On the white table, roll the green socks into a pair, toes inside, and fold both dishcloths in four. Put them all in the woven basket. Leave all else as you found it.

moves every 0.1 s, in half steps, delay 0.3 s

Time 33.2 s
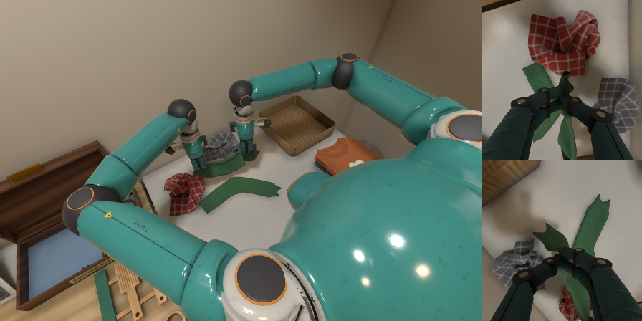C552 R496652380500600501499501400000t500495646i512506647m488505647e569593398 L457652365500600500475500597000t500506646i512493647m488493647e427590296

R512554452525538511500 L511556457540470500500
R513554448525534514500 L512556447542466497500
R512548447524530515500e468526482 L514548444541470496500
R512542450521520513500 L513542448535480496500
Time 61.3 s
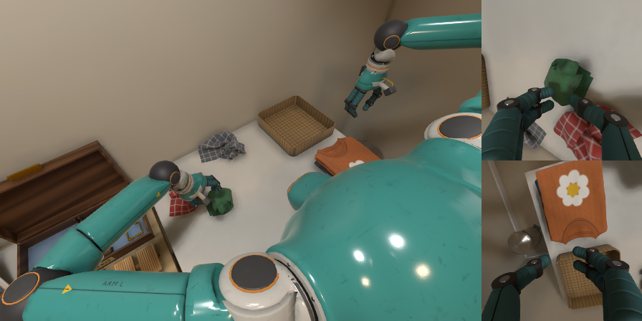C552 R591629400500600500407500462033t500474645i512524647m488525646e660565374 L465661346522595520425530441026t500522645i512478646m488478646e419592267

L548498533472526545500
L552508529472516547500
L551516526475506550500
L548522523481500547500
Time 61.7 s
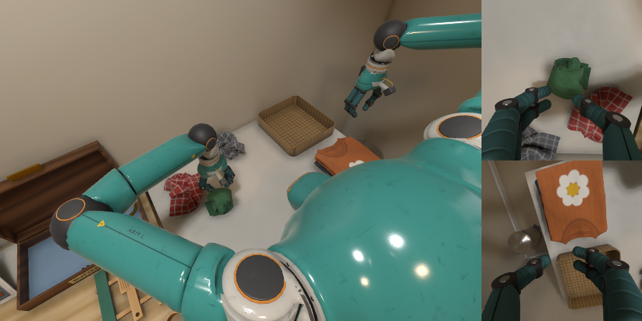C552 R591629400501600500407501462033t500474645i512524647m488525646e660565374 L473659352493600497410492457031t500525646i512476647m488476647e428589299

L541520520486500538500e585560576
L525512511490500521500e548566533
L507506501e516532509
hold
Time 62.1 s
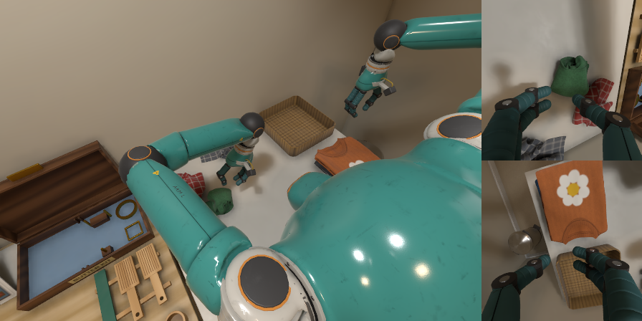C552 R591629400500600500407500462033t500474645i512524647m488525646e660565374 L483662357459590482418456463031t500525646i512476647m488476647e448595323

hold
L496522483500520503500t500504500i500496500m500496500e494486498
L488544468499538504500t500510500i500491500m500491500e487486491
L479552466499534504500t500509500m500491500
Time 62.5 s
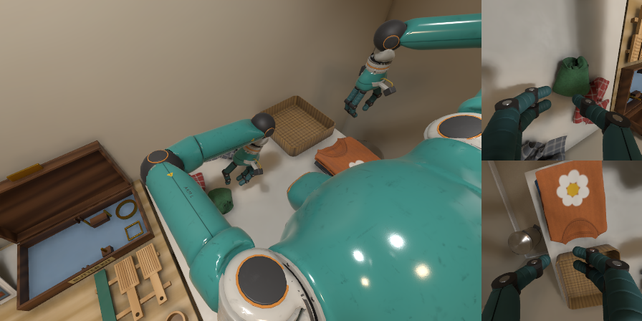C552 R591629400500600500407500462033t500474645i512524647m488525646e660565374 L484663357457588481420453464031t500525646i512476647m488476647e450599324

L474550475499522502500
L472542484499510502500
L477532490
L485518495
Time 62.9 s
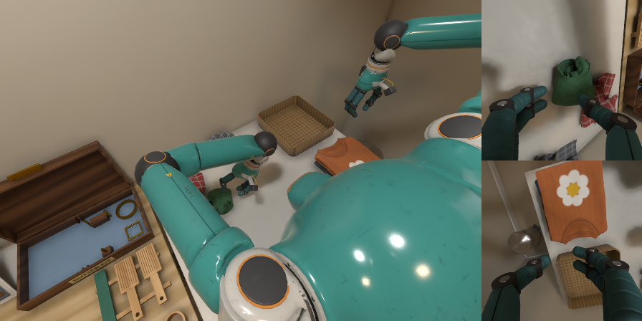C552 R591629400500600500407500462033t500474645i512524647m488525646e660565374 L479673352451587491415450483048t500533646i512468647m488468647e447600321

hold
Li500497501
Lm500497501
Lt500496500i500503501m500502501
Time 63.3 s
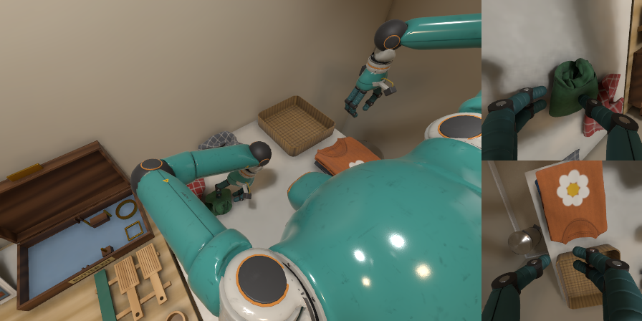C552 R591629400500600500407500462033t500474645i512524647m488525646e660565374 L476677351451587491415450484047t500534646i512469646m488469646e445601319

Lt500495500i500504501m500504501
Lt500495500
Lt500495500i500505500m500504500
L498502499500500500500t500495500i500505500m500504500
Lt500495500i500505500m500504500
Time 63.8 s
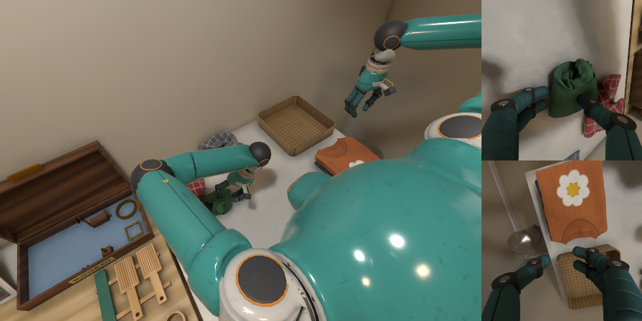C552 R591629400500600500407500462033t500474645i512524647m488525646e660565374 L476677350451587491415450484039t500530646i512474646m488473646e445601319

Lt500495500i500505500m500504500
Lt500495500i500505500m500504500
Lt500494500i500505500m500504500
Lt500494500i500505500m500504500
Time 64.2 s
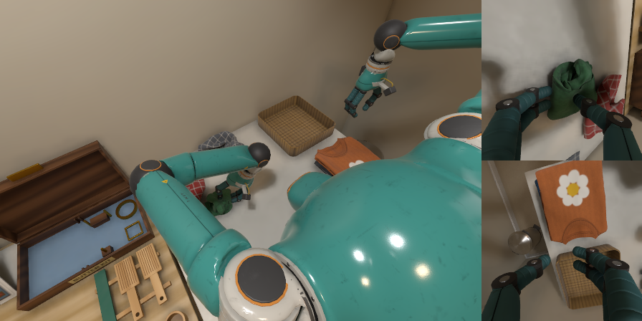C552 R591629400500600500407500462033t500474645i512524647m488525646e660565374 L476677350451587491415450484030t500525646i512479647m488477646e445602318

Lt500494500i500505500m500504500
Lt500494500i500505500m500504500
Lt500494499i500505500m500504500
Lt500494500i500505500m500504501
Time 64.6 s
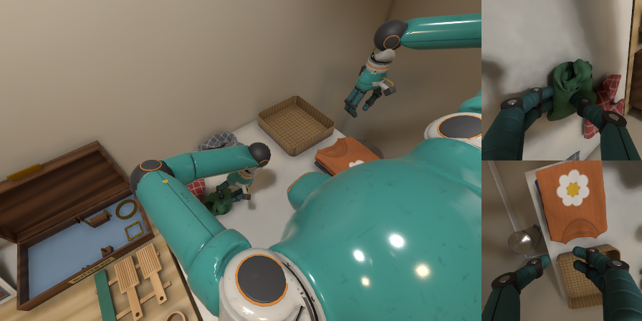C552 R591629400500600500407500462033t500474645i512524647m488525646e660565374 L476677350451587491415450484019t500519646i512484647m488482646e445601318

Lt500494499i500506499m500505500
Lt500494500i500506500m500505500
Lt500493499i500507499m500506499
Lt500498499m500506499
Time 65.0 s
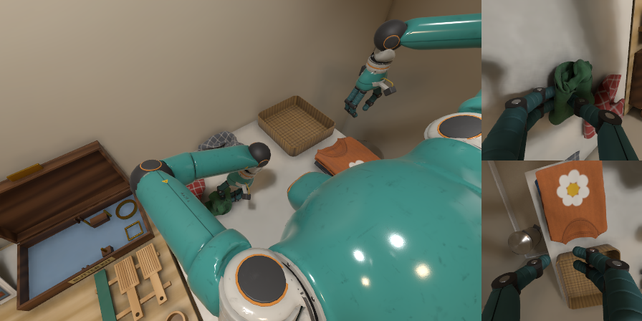C552 R591629400500600500407500462033t500474645i512524647m488525646e660565374 L476677350451587491415450484011t500514646i512487647m488485647e445601318

Li500508499m500506500
Li500508499m500506500
Li500508499m500506500
Li500509498m500508499
Lt500497499m500508499
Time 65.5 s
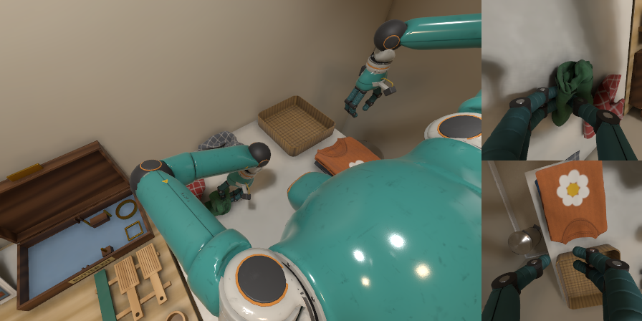C552 R591629400500600500407500462033t500474645i512524647m488525646e660565374 L476677350451587491415450484007t500515647i512491648m488490648e445601318

Lt500495498i500506498m500504498
Lt500489496i500508496m500507496
Lt500485494i500511495m500509495
L497498500500500497500t500484494i500512494m500511495
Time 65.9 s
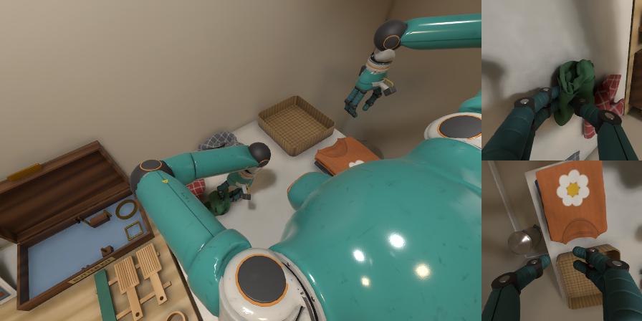C552 R591629400500600500407500462033t500474645i512524647m488525646e660565374 L476677350451587491415450484006t500517647i512494648m488494648e445601318

L493480496504496483500
L488460490509492465500
L482452484512488452500
L476454482513484445500
L471460478515480447500
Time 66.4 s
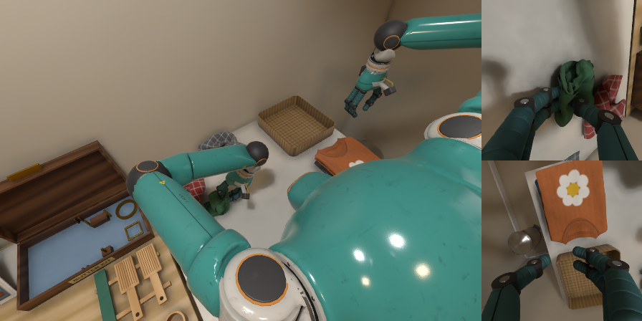C552 R591629401500600500407500462033t500474645i512524647m488525646e660565374 L475674350459591492411458482004t500516646i512494648m488495647e438598312

L468468472516474451500
L464488466519468453500e459486367
L461506463521464457500
L462524462520464462500
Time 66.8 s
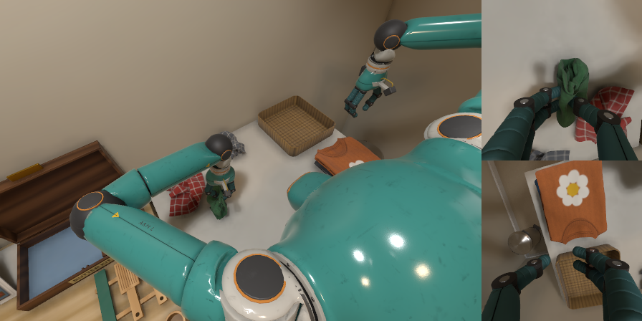C552 R591629400500600500407500462033t500474645i512524647m488525646e660565374 L471665345498600500406498467003t500515646i512494648m488494647e423594285

L463536463522466466500
L468544467521472473500
L474542475516478482500
L485528484509488489500
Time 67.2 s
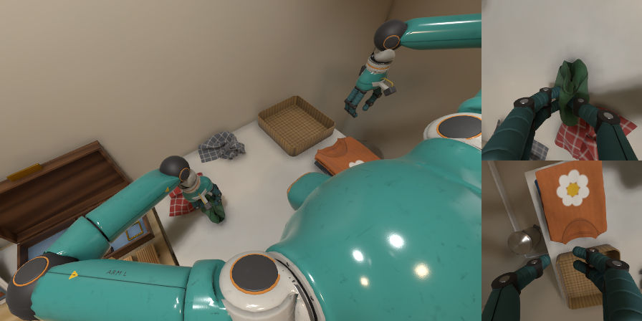C552 R591629400500600500407500462033t500474645i512524647m488525646e660565374 L463668338526595519422532446003t500514646i512494648m488494647e419593257

hold
L500502500
hold
hold
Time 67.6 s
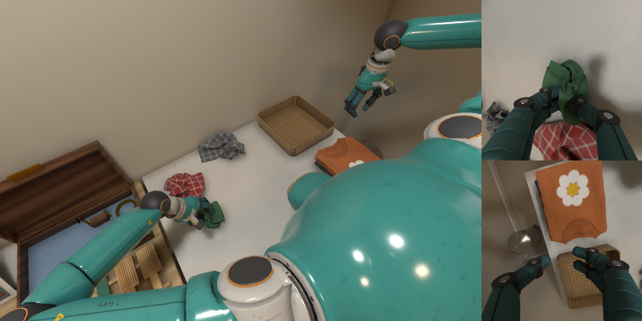C552 R591629400500600500407500462033t500474645i512524647m488525646e660565374 L458675333534588532434547441002t500514646i512494648m488494647e420593248

hold
hold
L503502500
hold
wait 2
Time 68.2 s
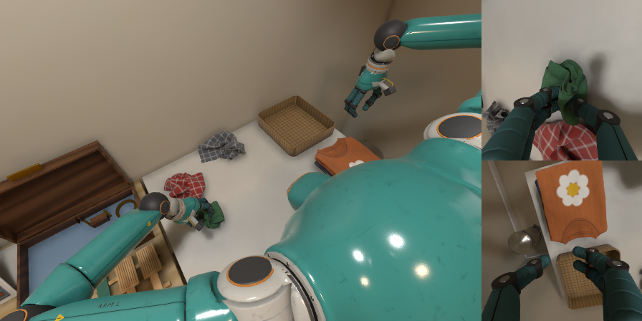C552 R591629400500600500407500462033t500474645i512524647m488525646e660565374 L459675333534588532434547441002t500514646i512494648m488494647e420593248

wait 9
Rt500494500i500506500m500506500 Lt500488495i500512495m500509496
Rt500485500i500515500m500514500 Lt500494497i500504497m500502498
Rt500478500i500522500m500522500 Lt500504499i500491498m500490499
Rt500474500i500527500m500526500 Lt500509499i500485498m500485499
Rt500477500i500524500m500523500 Lt500510500i500485498m500484499
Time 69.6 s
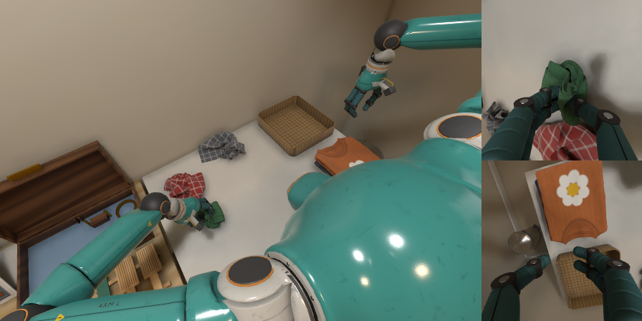C552 R591629400500600500407500462043t500469646i512529647m488530647e660565374 L459675333534588532434547441003t500514646i512493648m488494647e420593249

Lt500508500i500488499
Lt500503500i500495500m500495500
Rm500503500
Lt500499500
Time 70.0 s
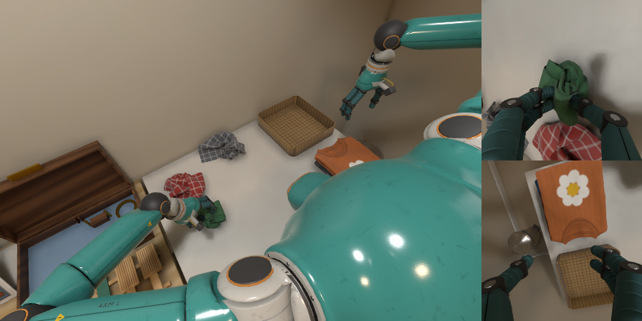C552 R591629400500600500407500462097t500442646i512557647m488556647e660565374 L459675333534588532434547441027t500523645i512479646m488479646e420593249

Lt500495499i500503499m500504499
Lt500491497i500506498m500507498
Lt500491497i500507498m500507498
L495496496t500494498i500505499
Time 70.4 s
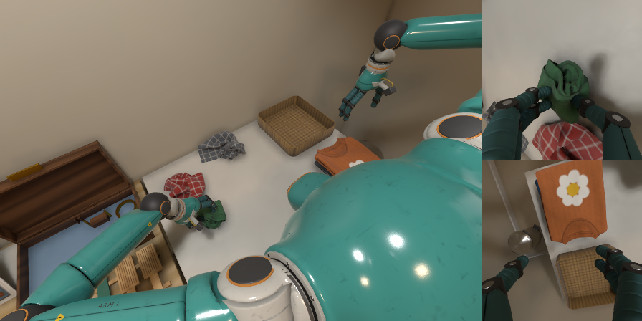C552 R591629400500600500407500462102t500440646i512560647m488559647e660565374 L459675333534588532434547441027t500522645i512477646m488478646e420593249

L485482487t500499501i500502501m500501501
L477466480495500503500t500502502i500499501m500499501
L482446484484502515500t500503502
R490502496 L484436491479512524500
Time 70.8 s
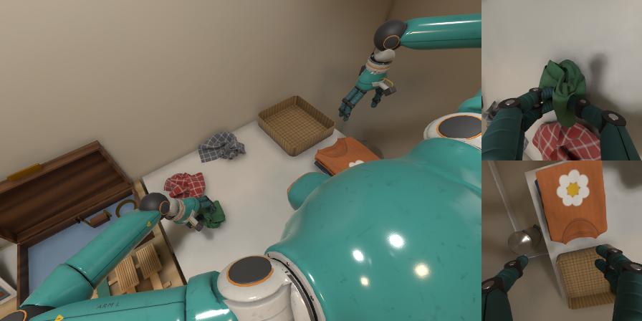C552 R591629400500600500407500462103t500439646i512560647m488559647e660565374 L457673332534588532434547441014t500514643i512483645m488484645e420592247

R460504482500498500500 L477446496487540524500m500499501
R428506467500496500500 L471462496495568515500t500501501i500500501
R409508455500494500500e438526568 L464474495499578510500
R403508453499494502500e421522569 L461480493501580508500
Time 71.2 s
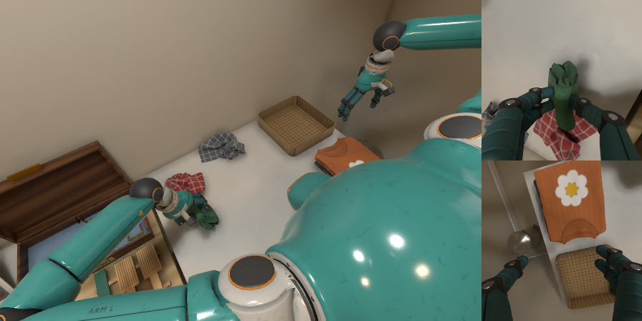C552 R587630399500600500408500462103t500439646i512560647m488559647e658567377 L453661329524595518421530447018t500517644i512482646m488483646e420585248

R402508452499494502500 L463480491501580508500t500502500i500499500m500499500
R402510452500494500500 L465482491499580510500t500505500i500496500m500496500
R400508453502494501500 L463480494499580510500
R400510450499496502500 L463480494499580510500e499492520
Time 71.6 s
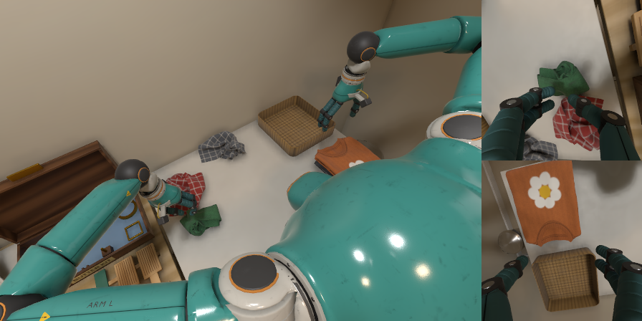C552 R566631389501600500409500458103t500439646i512560647m488559647e640573392 L445656327524597503403524502019t500518645i512482647m488482646e420585252

R400510450499496502500 L464482490501580508500i500499500m500499500e499488513
R400508450499494502500 L464480490503580508500
R400508450499494502500 L464480490506580505500
R400510450502494501500e382506498 L464482490509580502500
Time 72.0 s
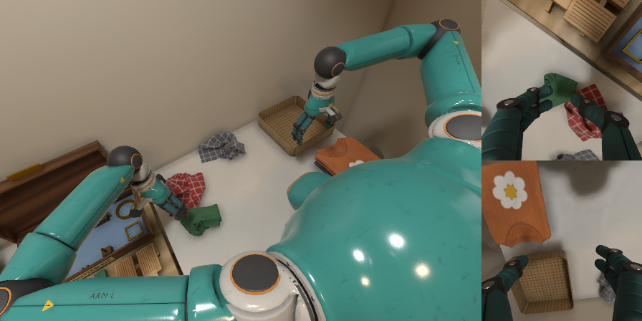C552 R544633378501600500411501454103t500439646i512560647m488559647e614578403 L436652325515599491420517558027t500523645i512478647m488478646e419583256

R403510450502494501500e386504488 L464482490510580501500
R403508450499494502500e389506481 L462480488510580501500
R402510452499494502500 L462484488510580501500
R400508453500494503500 L463482491510580501500
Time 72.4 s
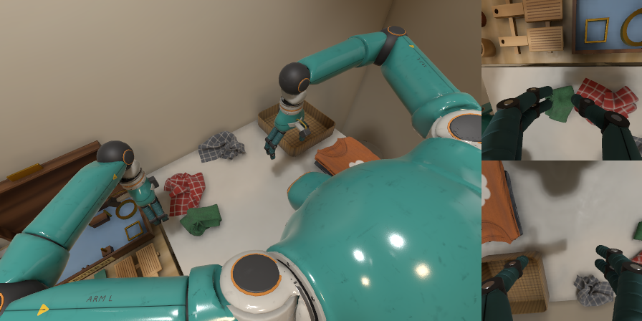C552 R522635367501600501413501450103t500439646i512560647m488559647e587580403 L428647323506599491468510594027t500523645i512478647m488478646e420581254

R402508452500494503500 L464480490510580501500
R403510450500494500500 L467482490509578502500
R403510450500494500500 L471484491507566501500
R402510452500494503500 L475488492506550500500
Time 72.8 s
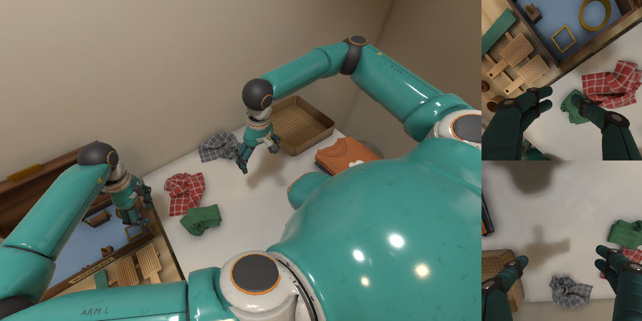C552 R500637357500600500416500446103t500439646i512560647m488559647e563582396 L420643321501600496528503596027t500523645i512478647m488478646e421579248

R400510453500494503500 L487492497504526501500
R406512456500494503500e425500424 L496498499502508501500
R416522459500494503500e435504425
R429536465500494503500
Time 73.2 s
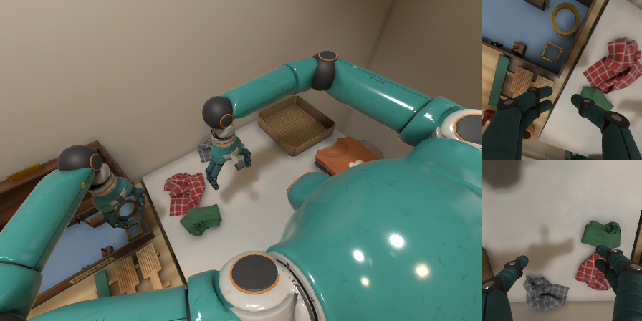C552 R478640346501600500418501443103t500439646i512560647m488559647e543584381 L414640319500600500561500579027t500523645i512478647m488478646e422577245

R454560476
R477576490
R491582498
R500570500
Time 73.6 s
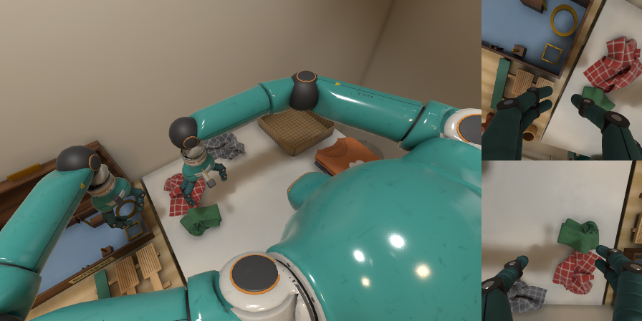C552 R463648338501600500420500440103t500439646i512560647m488559647e532588366 L414641319500600500562500579027t500523645i512478647m488478646e422577245

R502538501500500500500
R500510500
hold
hold
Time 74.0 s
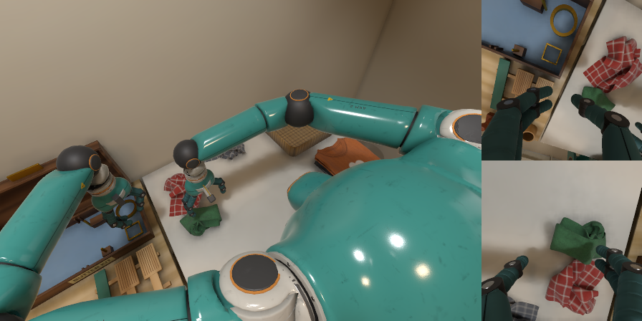C552 R462662338500600500420500440103t500439646i512560647m488559647e531596364 L414641319500600500561500579027t500523645i512478647m488478646e422577245

hold
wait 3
R481500486505502504500t500507500i500496500m500496500
R461502469510504506500
R453508457515506510500m500496500
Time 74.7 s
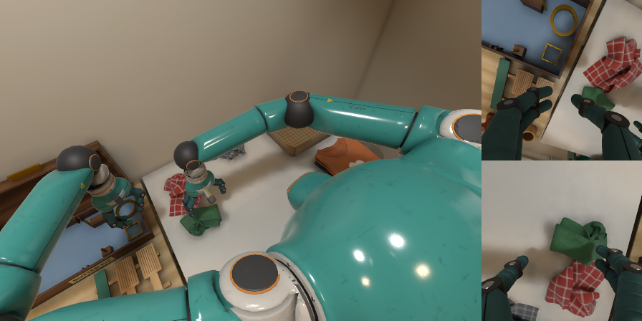C552 R462662338500600500420500440103t500439646i512560647m488559647e531596364 L414641319500600500561500579027t500523645i512478647m488478646e422577245

R453514457516506512500t500502500i500496500m500496500
R459526465513504509500i500496500m500496500
R468538472511502509500
R480546483t500499500i500499500
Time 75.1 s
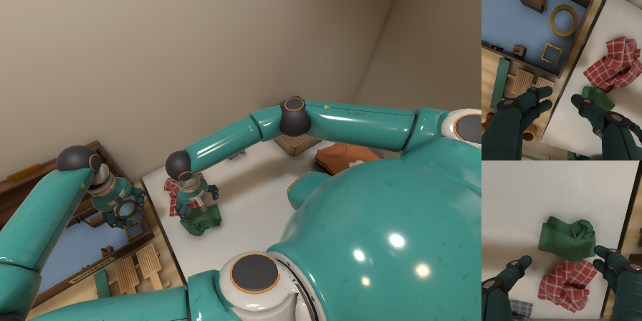C552 R453663331495600508418500443093t500446646i512556647m488556647e525596351 L414641319500600500561500579027t500523645i512478647m488478646e422577245

R489548491503500503500t500505500i500495500m500495500
R495544496t500501500i500499500m500499500e498518477
R500536497t500506500i500495500m500495500e499514489
R500520500t500498500i500501500m500502500e501510496
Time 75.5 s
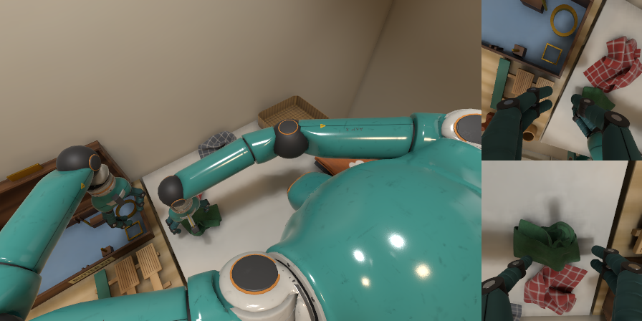C552 R447672326490598515417500444090t500446646i512553647m488552647e522602340 L414641319500600500561500579027t500523645i512478647m488478646e422577245

Re501504498
hold
hold
Ri500501500
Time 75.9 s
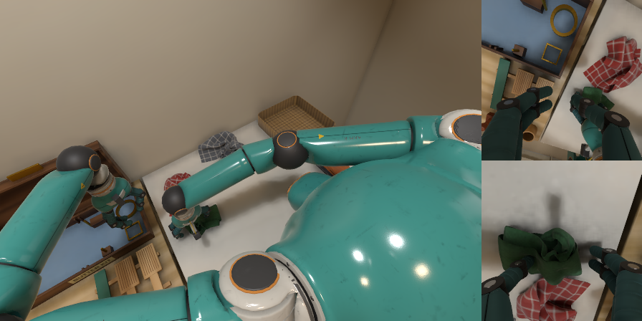C552 R447678326490598515417500444084t500448646i512550647m488550647e522604338 L414641319500600500561500579027t500523645i512478647m488478646e422577244

hold
Rt500509500i500492500m500492500
Rt500513500i500489500m500489500
Ri500489500m500489500
Ri500489500m500488500
Rt500504500i500488500m500488500
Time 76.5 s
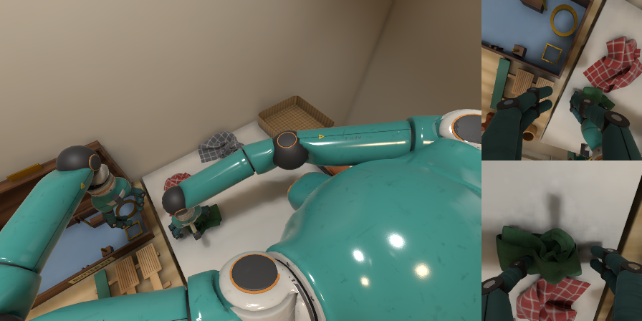C552 R447678326490598515417500444081t500450646i512549647m488549647e522604338 L414641319500600500561500579027t500523645i512478647m488478646e422577245

Rt500503500i500488500m500488500
Rt500509500i500489500m500490500
Rt500512500i500494500m500495500
Rt500508500i500499500m500499500
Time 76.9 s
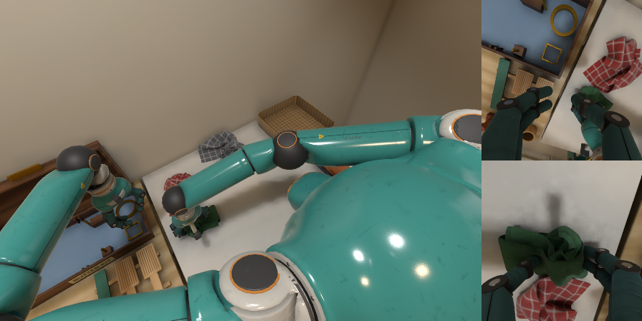C552 R447678326490598515417500444058t500459646i512535647m488535647e522604338 L414641319500600500561500579027t500523645i512478647m488478646e422577245

Rt500503499i500495499m500495499
Rt500505498i500491498m500491498
Rt500507498i500489498m500489498
R503486503498500499500t500507498
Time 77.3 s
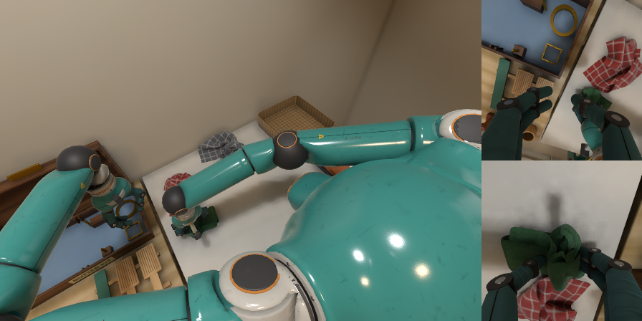C552 R447678326490598515417500444042t500469646i512528647m488529647e522604338 L414641319500600500561500579027t500523645i512478647m488478646e422577245

R506460505496500499500t500506499i500494499m500494499
R509440511494500498500t500503500i500497500m500497500
R517434514495500496500t500500501
R526432522494504495500m500500501
